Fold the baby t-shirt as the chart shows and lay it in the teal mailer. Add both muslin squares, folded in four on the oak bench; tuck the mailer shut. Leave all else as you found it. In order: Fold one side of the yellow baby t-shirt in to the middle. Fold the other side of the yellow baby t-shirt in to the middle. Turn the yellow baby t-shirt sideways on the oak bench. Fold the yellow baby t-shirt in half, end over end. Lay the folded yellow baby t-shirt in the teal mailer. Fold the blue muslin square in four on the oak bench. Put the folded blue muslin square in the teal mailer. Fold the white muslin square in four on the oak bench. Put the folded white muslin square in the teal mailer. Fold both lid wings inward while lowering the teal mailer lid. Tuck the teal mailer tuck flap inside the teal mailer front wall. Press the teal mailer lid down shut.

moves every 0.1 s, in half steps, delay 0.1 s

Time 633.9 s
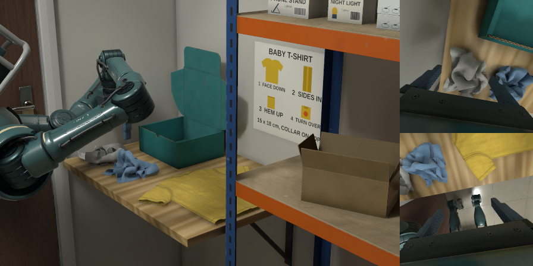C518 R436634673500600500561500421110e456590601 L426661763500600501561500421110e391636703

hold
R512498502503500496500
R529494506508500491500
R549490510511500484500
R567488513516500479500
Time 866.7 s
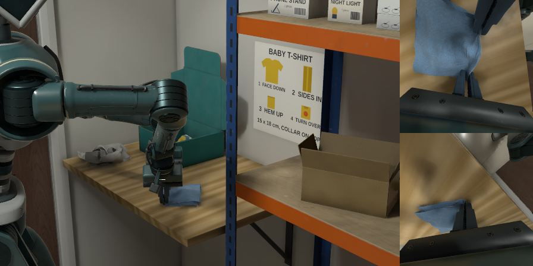C518 R470681658499591541400500500003e478583578 L471682680500600492400500499007e406624724

R502506498
hold
hold
L500504500
hold
L500506500
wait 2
R507494495498502498500e501508484 L504488499500502500500
R513478494499502496500e503504472 L509470496498502498500e507494505
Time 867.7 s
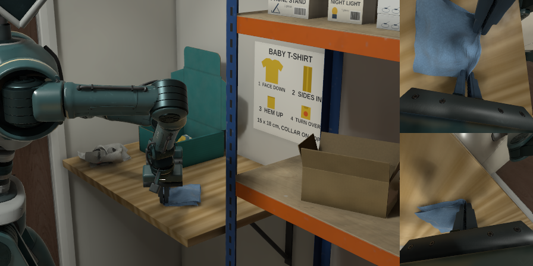C518 R471681658500592540400500500003e478584577 L471682680500600492400500500006e407623724

R519458496501502494500 L518452493499502496500
R523442496501502494500 L519442496501500494500
R527436499499504494500 L525436499500500492500
R524442503499504494500 L526442501499500494500
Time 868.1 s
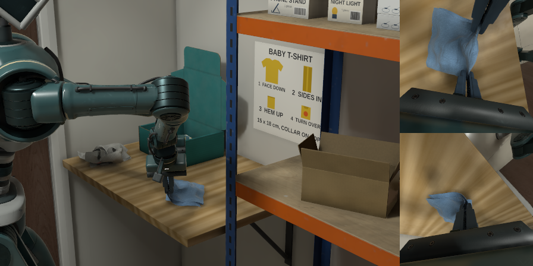C518 R475670657505591540400505502003e479578572 L475670679505600491400505500005e410620726

R525444507499502494500 L527444505499498494500
R524446511499502494500 L525446509500498492500
R526446515502504492500 L526446515500500490500
R529448518502504490500e495464505 L529446520500500490500
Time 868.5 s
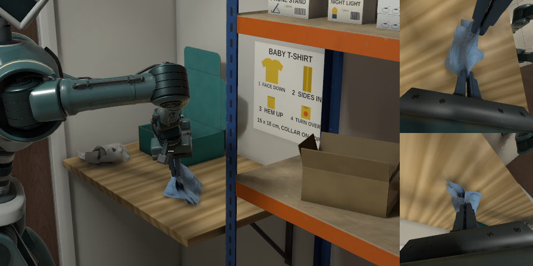C518 R481658659511591540401510504003e478571571 L481657681511599491401511500005e412615727

R532448523504504491500 L532448523500498490500
R536450525504504489500 L534450525498498489497
R539452528504504489500 L538452526498498489500
R541454530504504491500 L539454528498496487500
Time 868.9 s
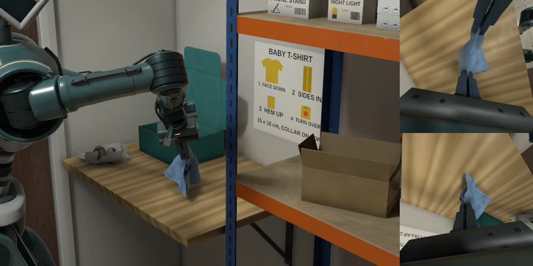C518 R489647664519589542402517508003e477565573 L488646687519598490402518498002e414610728

R541458530504502491500 L541458528500496488500
R543462531504502491500 L541462532500498490500
R543466533504504491500 L541466530500498490500
R543470533504504491500 L541470532500498490500
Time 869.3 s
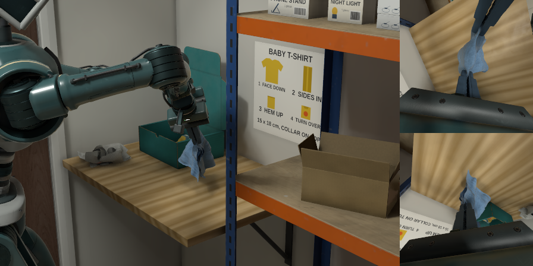C518 R498638671526586544403524510003e477563577 L497638693526596490404526496002e417606728

R542470535503504493500 L542472535500498492500
R542472537502502492500 L542472537500498492500
R543476539502502492500e493500537 L543474539502498492500
R545476541503502493500e492502539 L543478541502498492500
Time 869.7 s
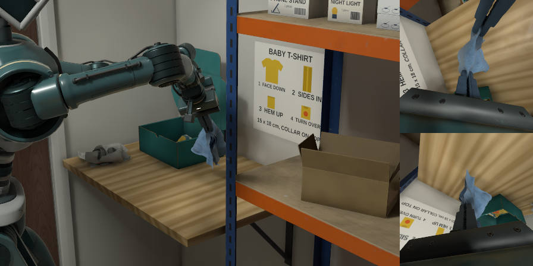C518 R507632679531584545405529513003e475563584 L507632701532594491405532495002e420601727

R547478544503502494500 L545480541502498492500
R545482543503504494500 L545482541502500492500
R537488538501502494500 L537486538499500494500
R529490528501502494500 L527490528499498496500
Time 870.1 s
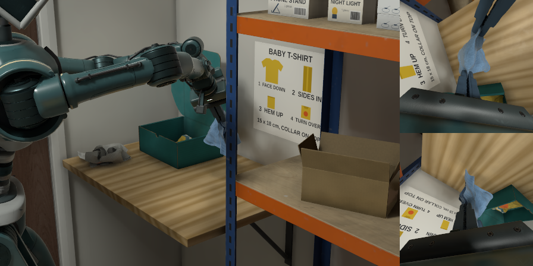C518 R517628688535582545407532515003e473567593 L516628710537593491407536494002e424596724

R515494515 L513496515
hold
L500500500
hold
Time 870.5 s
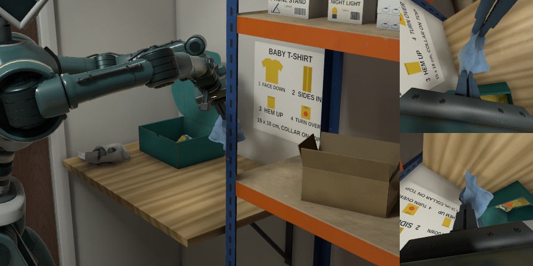C518 R519627690537581546407533516003e473568596 L518627712538592491407537493002e425595723

hold
hold
hold
hold
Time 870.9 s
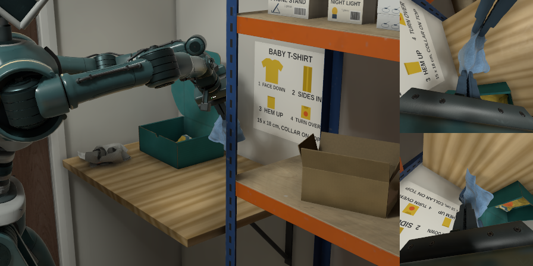C518 R519627690537581546407533516003e473568596 L518627712538592491407537493002e425595723

hold
hold
hold
hold
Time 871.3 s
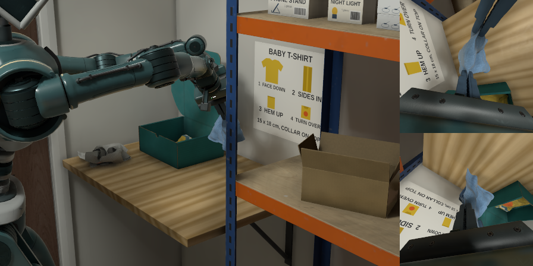C518 R519627690537581546407533516003e473568596 L518627712538592491407537493002e425595723

hold
B501499505
B505495515
B509491529
B513487543
B517484554
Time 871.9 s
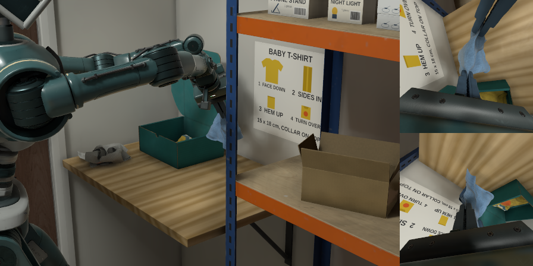C518 R517627697534581548406533510003e479568602 L515627719538592494408537488002e420595725

B520482563
B522480569
B523479573
B523479574
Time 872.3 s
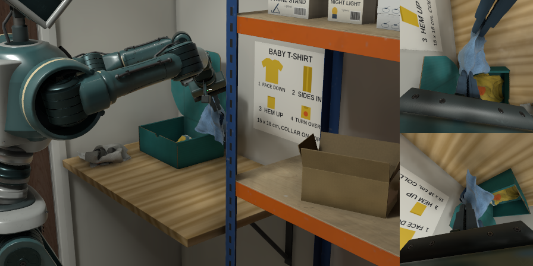C518 R510627720524581553406533492003e492568620 L504627741539592501412537470002e409595728

B523480572
R500500500 B521481567
B519483560
B516485550
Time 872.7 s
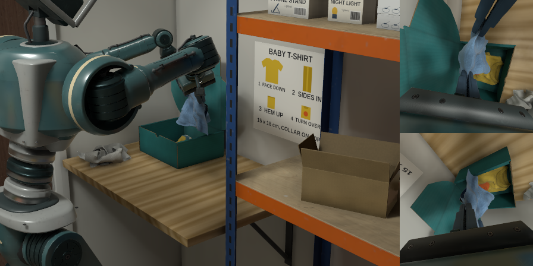C518 R498628743512581557410533472003e500568640 L487627762538592509421537452002e397595729

B512488538
B507492525
B503497512
R498498500500498500500
